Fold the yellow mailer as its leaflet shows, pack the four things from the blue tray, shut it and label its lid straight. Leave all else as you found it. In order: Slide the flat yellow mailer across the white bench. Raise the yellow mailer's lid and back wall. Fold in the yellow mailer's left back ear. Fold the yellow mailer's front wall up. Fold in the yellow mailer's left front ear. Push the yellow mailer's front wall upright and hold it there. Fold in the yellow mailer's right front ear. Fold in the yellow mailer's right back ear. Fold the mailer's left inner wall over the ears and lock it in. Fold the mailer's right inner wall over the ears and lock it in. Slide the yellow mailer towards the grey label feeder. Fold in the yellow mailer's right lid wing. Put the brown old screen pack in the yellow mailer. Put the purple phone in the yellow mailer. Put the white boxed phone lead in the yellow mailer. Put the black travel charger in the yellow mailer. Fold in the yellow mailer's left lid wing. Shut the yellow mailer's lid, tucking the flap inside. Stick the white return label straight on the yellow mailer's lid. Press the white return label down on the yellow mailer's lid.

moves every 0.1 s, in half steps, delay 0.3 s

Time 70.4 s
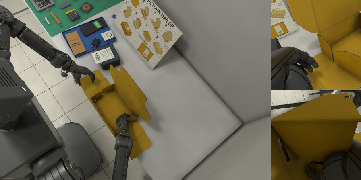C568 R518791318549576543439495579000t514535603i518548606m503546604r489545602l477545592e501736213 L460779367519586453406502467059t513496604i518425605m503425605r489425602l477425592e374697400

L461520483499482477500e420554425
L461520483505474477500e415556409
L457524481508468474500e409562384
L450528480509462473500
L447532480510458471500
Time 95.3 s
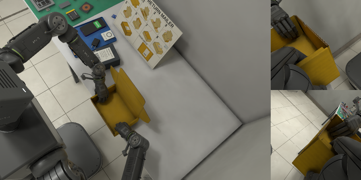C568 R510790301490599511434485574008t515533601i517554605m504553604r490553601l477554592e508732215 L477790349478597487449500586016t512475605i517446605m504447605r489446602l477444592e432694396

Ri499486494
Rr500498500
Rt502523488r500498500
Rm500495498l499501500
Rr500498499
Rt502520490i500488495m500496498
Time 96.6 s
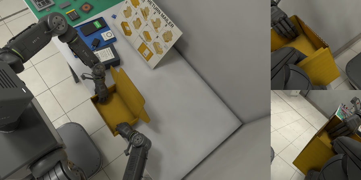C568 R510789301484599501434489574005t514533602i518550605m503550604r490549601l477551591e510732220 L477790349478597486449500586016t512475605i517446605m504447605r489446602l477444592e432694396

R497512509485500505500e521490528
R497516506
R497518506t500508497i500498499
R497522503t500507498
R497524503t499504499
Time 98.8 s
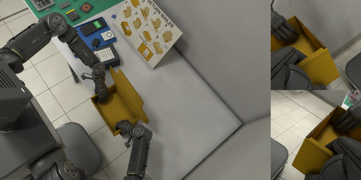C568 R509791302482597484436500577014t514527604i518553605m503553605r490552602l476554591e516729225 L477790349478597486449500586015t513474605i517447605m504447605r489447602l476445592e433694396

R499492530497494506500t501510497i500496499m500497499r500498500l501498500e519492538 L496494519495502506500t501489496i500505498m500503499
R503494555499494504500e520496563 L493496540496498504500
R502496565499492504500l500499500e519498573 L491498547496496502500
R500498561500492503500i500498499m500499500r500499500l500499500e519494570 L493500543496494502500
R500498541t501509497 L495500526t501491497i500504499m500501500l500501500
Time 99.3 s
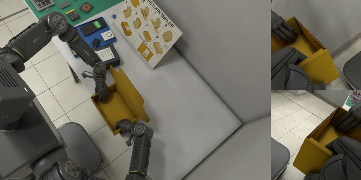C568 R510790305480596482434501575007t513530604i518549604m503550604r490549602l477550591e519728229 L477789352475596486450500587007t513470604i517451604m503450604r489453602l477451592e431694397

Rt501510497r500499500 L498500511499498501500r500501500
Lm500501500
Rl500499500 Lr500502500
Ri500497500m500499500r500499500 Lt501492498
R496500504 Lt501493498i500503499r500502499
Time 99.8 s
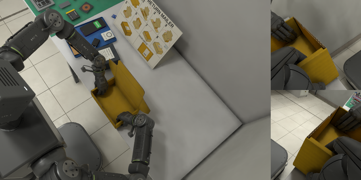C568 R511789313480596481431500572006t513531604i518550604m503549604r490548602l477550591e521727237 L476789359475596484448500585006t513470604i518451605m503451604r489453603l476452592e428694398

Lt500494498 B501500500
Ri499497499l500499500 Lt500495498i500502499 B508503500
Rt500508497 Lt500496499i500501500m500499500 B520508501
R500500506499500501500t500507498i500498499 B532513501
Lt500494499 B538515501
Rt500507498i500499500 B536515500
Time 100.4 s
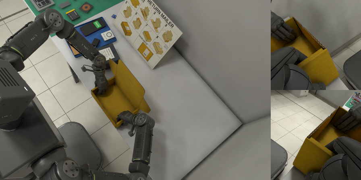C568 R512789314481596481431500572006t513530604i518549604m503549604r490547603l477548591e522727239 L477789360475596485447500585007t513471604i518451604m503451604r489454602l476453592e428694399

Lt500495499l500501500 B527511500
Rt501507498 Lt501496499 B513505500
Rt501506498m500501500 Lt501497499i500499500m500500501
Rt501505499i500500499 Lt501498499
Ri500500499 Lt500498499
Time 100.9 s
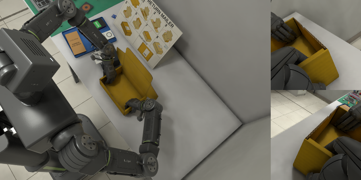C568 R522790332481596480431501572007t512530604i517549605m503549604r490547603l477548591e531727255 L487790378475596484448501585008t512471605i518451605m503450604r489454602l477453592e437694416

hold
R500502506t500507498i500498500m500499500 Lt500496499
Rt501508497 Lt500494499i500501500
Rr500499500 L498500496
Rt501507498
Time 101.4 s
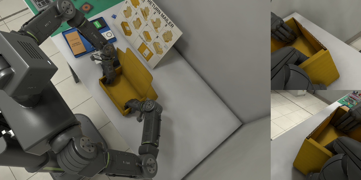C568 R521789331480596480431500572008t513530604i517550604m503550604r490547603l477548591e532727256 L486789376475595484448501585010t513473605i518450605m503450605r489455602l477453592e438694416

Rt501506498 Lt501495499
Lt500496499
Rt501505499i500499500 Lt500497499i500499500
hold
Lm500499500
R499496499501500499500t500503499i500499500 L499498499501498501500t501493499i500501500m500500499
R496490496504502496500t500501500i500500499 L499500499504494501500t501487497i500504499m500502499
R493486496506504494500t500499500i500501500m500501500r500501500 L499500499509490503500t502479492i499509497m500504498r501502499e501492501
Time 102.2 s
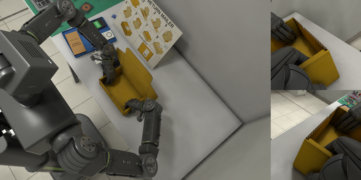C568 R521790331480596481431500572007t512529604i518549605m503549604r490547603l477548591e532727256 L486789376475596484447501585011t512473605i518450605m503450605r489455602l477453592e438695416

R491482495507504493500i500502500m500502500r500502500l500502500 L498500496513488504500t504471485i499513494m500507497r501504498
R488470492510504490500i500501500m500501500r500501500l500501500 L498500496510488504500t504470484i499514494r501505498e499494501
R484442485517506483500t501501499i500501500m500501500r500501500l500501500 L498506496507492504500i500515494m501507498l500501500
R484414482521506478500t501496499i500505500m500505500r500506500l500506500 L499512499i500514494
R488392483t501495500i500505501m500506501r500507499l500507500 L499516499e498522496
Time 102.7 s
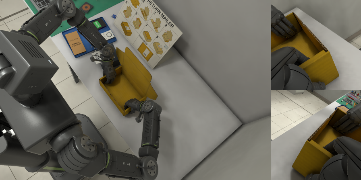C568 R520788331483597484432501573012t512526605i518550605m503550604r490548603l477549591e532727253 L486789376474596488444496582004t513469604i517453604m503453604r490454602l476453592e438693416

R500382489508506494500t500496500m500504501r500508500l500507500 L497516497t503470484m500506497e491524497
R518382492500516508500t500493500i500507501m500508501r500508500l500510500 L496516499
R539388493495528520500t500489500i500512500m500512500r500510500l500514500
R562398493494538527500t500485500i500515500m500514500r500514500l500514501 L496516499499498501500t504469484r500503499
R579408492492542528500t500489500i500511500m500511500r500513500
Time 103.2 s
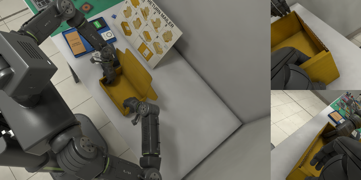C568 R519770329493600494435500576021t513522604i518556605m503555605r490556602l477557591e534720243 L486790376474596490442493581004t513470604i520454604m504454604r490455602l477454592e438694416

R592416493492542528500r500508500
R599422497492542528500l500502499
R603430507492542528500e522466512
R605438520492542528500e526464528
R606450537492542528500l500501500e528472546
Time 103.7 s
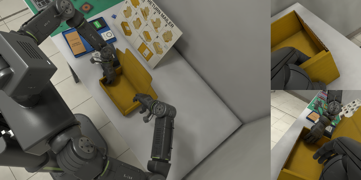C568 R534749327472596494460494591053t512507604i518572606m503572605r489572602l477572592e538711239 L487790376474596490441493581004t514470604i520454604m504454604r490455602l476454592e437694416

R603460554492542529500e530472564
R601472565492542529500e526480577
R591488573492544529500e521488583
R571520576492544526500
R543552574492544526500
